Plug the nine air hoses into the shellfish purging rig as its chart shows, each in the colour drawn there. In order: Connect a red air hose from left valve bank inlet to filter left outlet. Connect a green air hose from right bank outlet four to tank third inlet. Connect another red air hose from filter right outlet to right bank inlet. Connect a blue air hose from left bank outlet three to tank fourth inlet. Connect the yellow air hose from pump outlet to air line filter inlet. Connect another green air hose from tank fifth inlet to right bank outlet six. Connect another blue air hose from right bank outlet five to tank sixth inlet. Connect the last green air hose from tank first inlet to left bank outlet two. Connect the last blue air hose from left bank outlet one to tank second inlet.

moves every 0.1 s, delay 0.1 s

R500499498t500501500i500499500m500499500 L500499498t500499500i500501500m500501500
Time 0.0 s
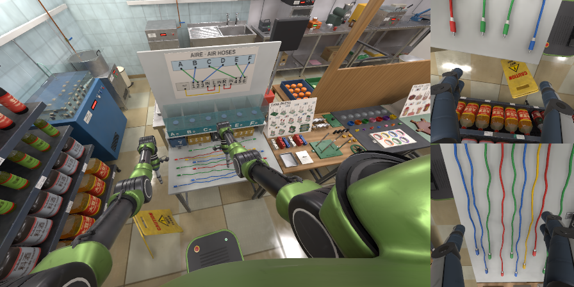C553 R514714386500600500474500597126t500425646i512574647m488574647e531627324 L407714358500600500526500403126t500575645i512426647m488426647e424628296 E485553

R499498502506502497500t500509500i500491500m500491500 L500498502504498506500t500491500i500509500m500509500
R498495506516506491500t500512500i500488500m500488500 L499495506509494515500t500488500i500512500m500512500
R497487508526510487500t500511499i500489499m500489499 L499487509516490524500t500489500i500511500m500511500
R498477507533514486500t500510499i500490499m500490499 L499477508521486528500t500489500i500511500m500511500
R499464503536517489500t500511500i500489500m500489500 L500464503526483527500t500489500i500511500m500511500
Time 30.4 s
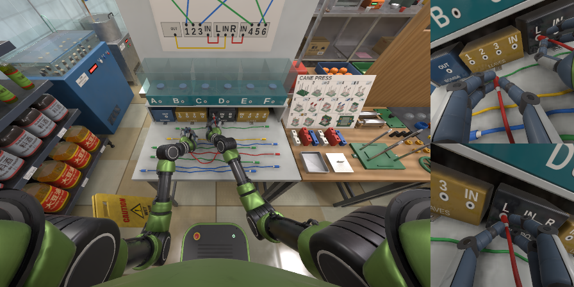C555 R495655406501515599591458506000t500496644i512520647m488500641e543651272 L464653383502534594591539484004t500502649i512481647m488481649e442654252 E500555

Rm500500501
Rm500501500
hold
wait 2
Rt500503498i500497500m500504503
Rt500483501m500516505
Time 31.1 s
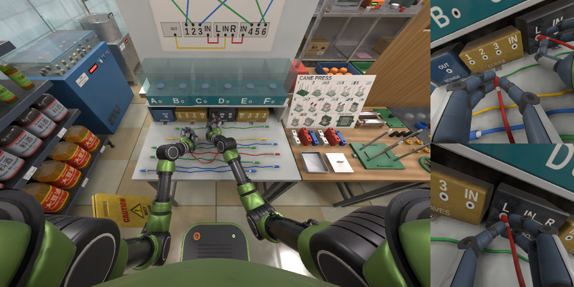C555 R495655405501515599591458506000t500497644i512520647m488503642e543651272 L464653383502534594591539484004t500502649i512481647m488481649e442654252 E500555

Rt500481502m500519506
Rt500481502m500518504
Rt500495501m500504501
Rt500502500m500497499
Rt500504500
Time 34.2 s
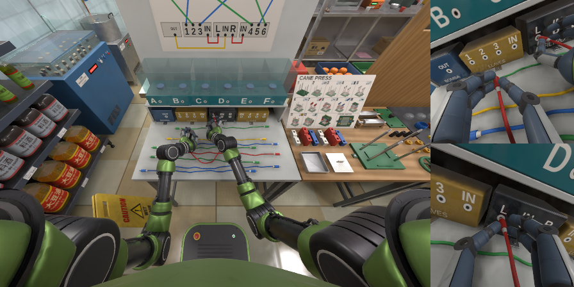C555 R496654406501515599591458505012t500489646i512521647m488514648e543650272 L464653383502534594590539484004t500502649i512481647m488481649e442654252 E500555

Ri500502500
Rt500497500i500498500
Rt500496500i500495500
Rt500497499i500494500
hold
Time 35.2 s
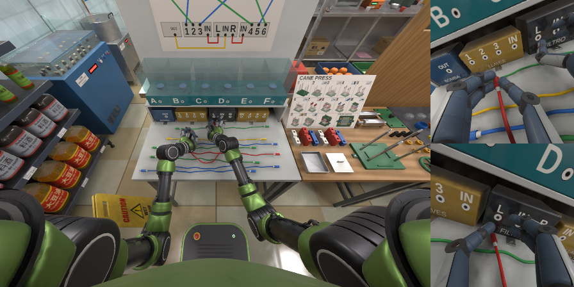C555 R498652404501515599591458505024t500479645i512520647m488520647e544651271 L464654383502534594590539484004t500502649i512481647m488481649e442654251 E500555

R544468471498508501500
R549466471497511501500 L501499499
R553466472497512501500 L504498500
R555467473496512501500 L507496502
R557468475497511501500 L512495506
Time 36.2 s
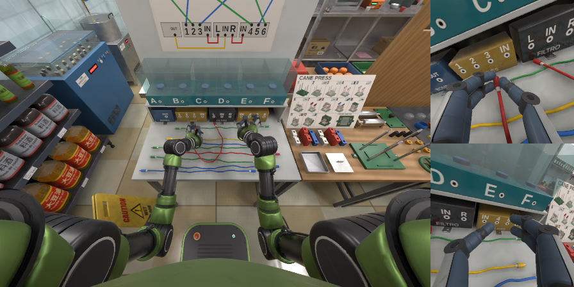C555 R543627382527524593590461483026t500478645i512521647m488521647e551654256 L472652390502534594590540483004t500502649i512481647m488481649e443654258 E500555

R563481480496513501500 L518502527
R563486480496514501500 L514502524
R561496482495516501500 L509502520
R556505485495516501500 L505501517
R543513490495514501500 L502500514
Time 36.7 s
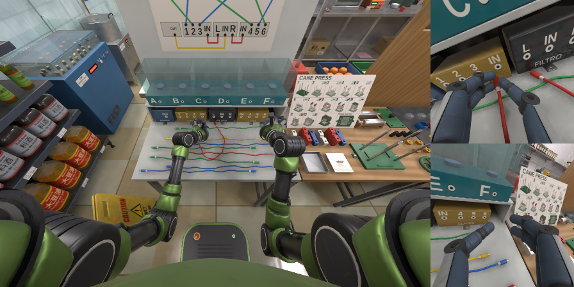C555 R570621374544530584586461469026t500478645i512521647m488521647e553654257 L479653401503534594590540483004t500502649i512481647m488481649e446652269 E500555

R528515494497511501500 L500499511
R514511497498507501500
R505505498 L499499502
hold
hold
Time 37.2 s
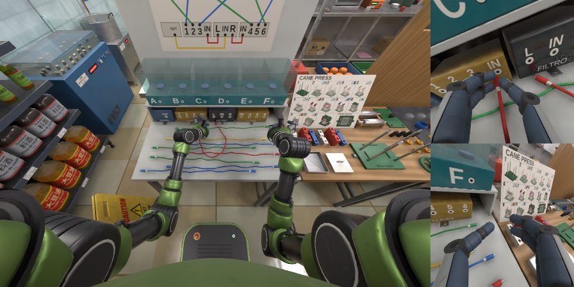C555 R580626372554534577583460460026t500478645i512521647m488521647e553654256 L479653405503534594590539483004t500502649i512481647m488481649e446651273 E500555

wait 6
R499499499
hold
hold
L500499500500501499500
L500500501501502497500
L501500502502503494500
L501500502503504492500
L500500502502504492500
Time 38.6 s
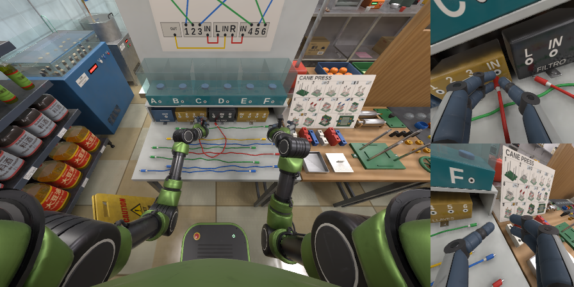C555 R580626372554534577583460460026t500478645i512521647m488521647e553654256 L479654405505533594591537482004t500502649i512481647m488481649e446651273 E500555

L500499502502504492500
L500499504501503490500
L499499505501501490500
L499500506500500502500
L501501505500500519500
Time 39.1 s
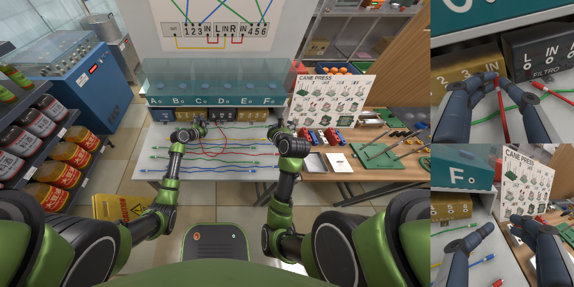C555 R580626372554534577583460460026t500478645i512521647m488521647e553654256 L479653407514530594594525478004t500502649i512481647m488481649e445650274 E500555

L502501505500500532500
L501502505500500533500
L500500505500500514500
L498498505500500490500
L497497504500500471500
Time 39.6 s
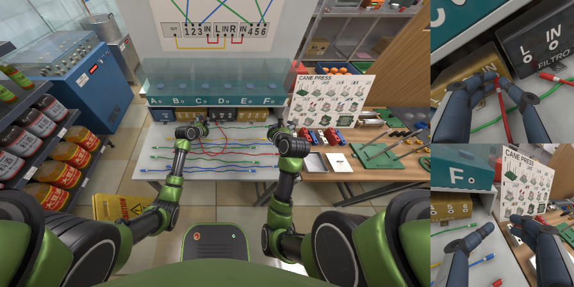C555 R580626372554534577583460460026t500478645i512521647m488521647e553654256 L480654408504533594582553478004t500502649i512481647m488481649e447649278 E500555

L496497504501500467500
L497499504501500487500
L499500504501500511500
L502502504501500529500
L502502504500500531500
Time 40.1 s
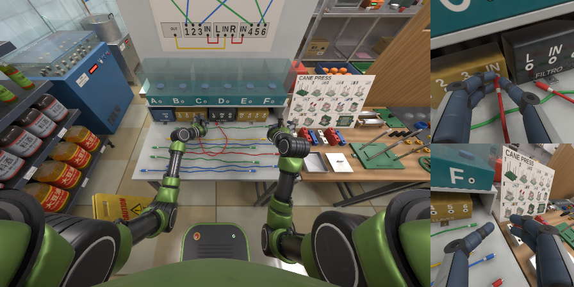C555 R580626372554534577583460460026t500478645i512521647m488521647e553654256 L479654409512531594592531478004t500502649i512481647m488481649e445650277 E500555

L500500504500500513500
L498498504500500492500
L498498502500500485500
L498498501
hold
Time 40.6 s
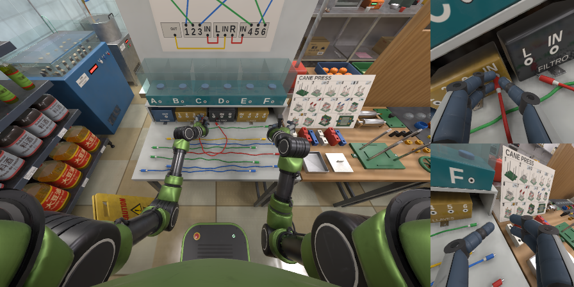C555 R580626373554534577583460460026t500478645i512521647m488521647e553654257 L480654409508532594587543478004t500502649i512481647m488482648e446650277 E500555

L499499501501500499500
hold
hold
hold
L500499500t500493497m500511497
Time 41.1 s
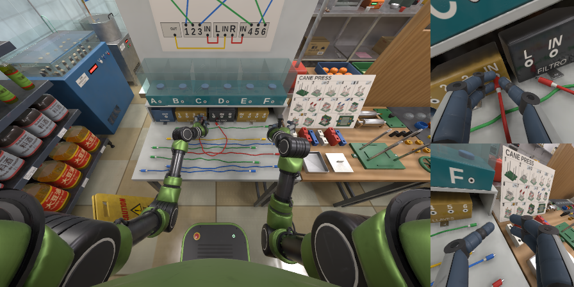C555 R580626372554534577583460460026t500478645i512521647m488521647e553654256 L479654408509531595589541478004t500502649i512481647m488482648e446650277 E500555

Lt500499500m500501500
Lt500501500i500498500m500499500
L499499500t500503500i500497500m500498500
L499500499502498500500t500504500i500495500m500497499
L498501496505497500500t500511499i500493500m500495499
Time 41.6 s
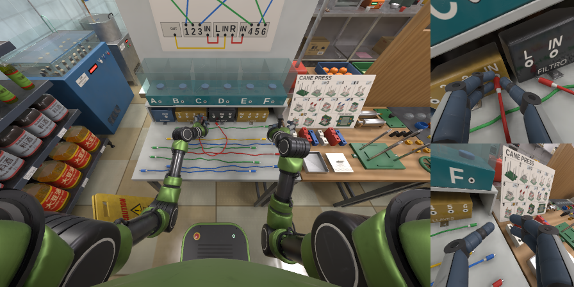C555 R580626372554534577583460460026t500478645i512521647m488521647e553654256 L479654408509531595589541478009t500505649i512479647m488479649e446650276 E500555

L497501493509495499500t500516497i500497500m500498499
L496501492512494499500t500511497i500501500m500503499
L496501492512494499500t500505498i500505500m500507499
L497501494510495500500t500500499i500506500
L498500496i500507500
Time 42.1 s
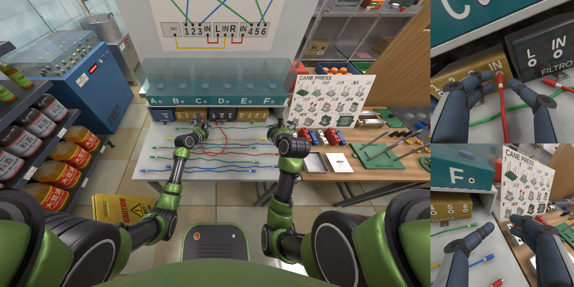C555 R580626372554534577583460460026t500478645i512521647m488521647e553654256 L478654406502518598590542490023t500518646i512477647m488480647e446652270 E500555

L499500498503498500500
hold
hold
hold
Lt500490499i500497500m500509500
Lt500487498m500517495
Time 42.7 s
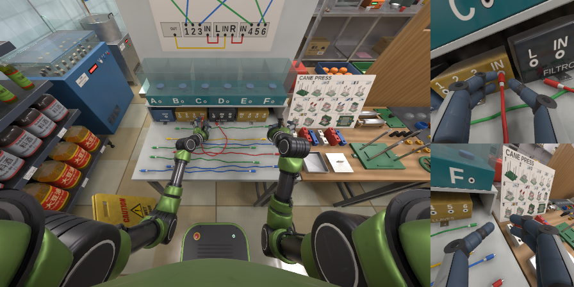C555 R580626372554534577583460460026t500478645i512521647m488521647e553654256 L478654406500514599591542494018t500518646i512483647m488483647e445652267 E500555

hold
Lt500493498m500511494
Lt500490496m500515491
Lm500516491
hold
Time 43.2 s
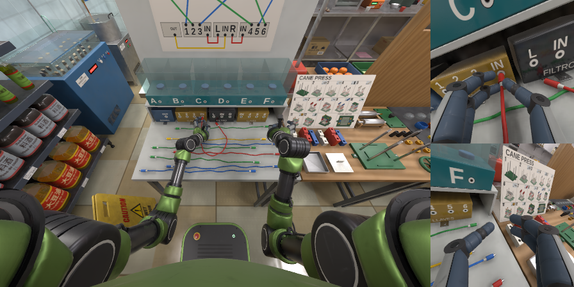C555 R580626372554534577583460460026t500478645i512521647m488521647e553654256 L478654406500514599591542494006t500508645i512480647m488491645e445652267 E500555

hold
hold
L501496500493499500500
L501494502488498499500
L500493503488498494500
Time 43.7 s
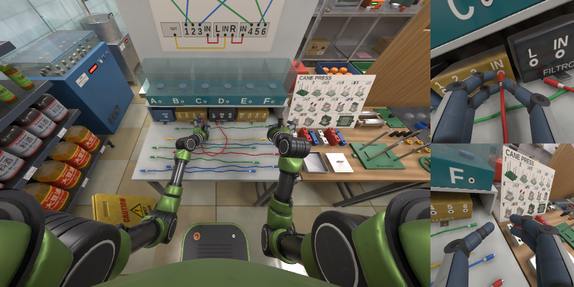C555 R580626372554534577583460460026t500478645i512521647m488521647e553654256 L478654406499518598591542493006t500508645i512480647m488491645e446652268 E500555

L499496505493499491500
L499498508497500496500
L499499512500500504500
L499500517501500508500
L499500521
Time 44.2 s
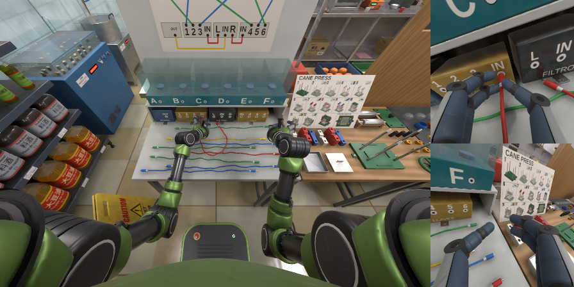C555 R580626373554534577583460460026t500478645i512521647m488521647e553654257 L478653408499527596592538490005t500507644i512480647m488491645e446651273 E500555

L499500520
L498499516
L498499510501500500500
L499499503
L499499498
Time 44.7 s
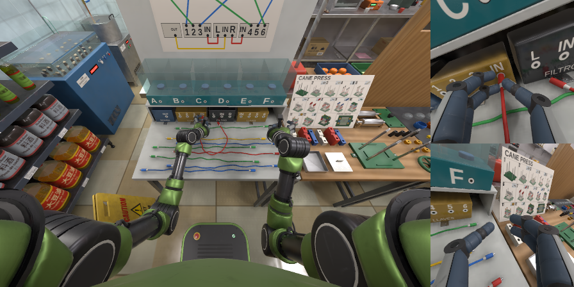C555 R580626373554534577583461460026t500478645i512521647m488521647e553654257 L478654409498527596591541490005t500508644i512480647m488491644e447650276 E500555

L500498494
L499498494
hold
hold
L500499496
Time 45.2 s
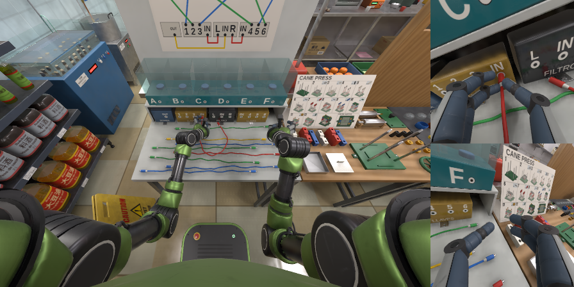C555 R580626372554535577583460460026t500478645i512521647m488521647e553654255 L478653407498526596591541491005t500508645i512480647m488491645e446651272 E500555

hold
Lt500490496
hold
L500499497t500507500i500504500m500492502
L500499499t500517500i500499500m500485502
L500499501t500519500i500498500m500483502
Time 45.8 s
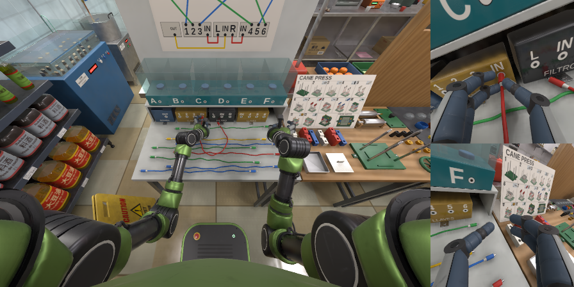C555 R580626372554534577583460460026t500478645i512521647m488521647e553654255 L478653407498526597591541491006t500509645i512481647m488491645e446651272 E500555

L500500503t500510500m500491501
Lt500501500m500499500
L499499499t500497500
L499497496
L499492489
